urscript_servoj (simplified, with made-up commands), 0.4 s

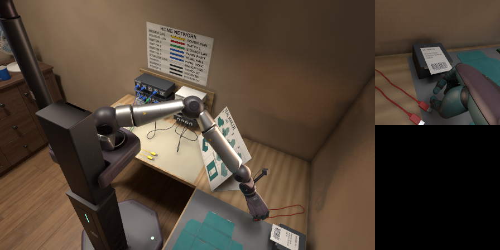R joints 51 83 -45 63 49 14 46, 213 -701 95, 28 -24 -93, -66 -75 0, 0, tips 16 36 122, 17 56 123, 6 43 72, -10 40 65, -22 39 58. Torso joints 782. Base. Camera -408 -537 997, 71 29 -64, 44 -89 9
servoj([0.8977, 1.4473, -0.7905, 1.0974, 0.8540, 0.2383, 0.7970])
rq_move(255)
set_thumb([0.016, 0.036, 0.122])
set_index([0.017, 0.056, 0.123])
set_middle([0.006, 0.043, 0.072])
set_ring([-0.010, 0.040, 0.065])
set_little([-0.022, 0.039, 0.058])
set_torso([0.782])
set_base([0.000, 0.000, 0.0000])

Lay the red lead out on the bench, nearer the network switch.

servoj([0.8928, 1.5875, -0.8706, 0.9486, 0.8621, 0.2817, 0.9254])
rq_move(221)
set_thumb([0.015, 0.027, 0.124])
set_index([0.014, 0.066, 0.125])
set_middle([0.006, 0.043, 0.074])
set_ring([-0.010, 0.041, 0.066])
set_little([-0.021, 0.039, 0.060])
set_base([0.000, 0.000, -0.0001])
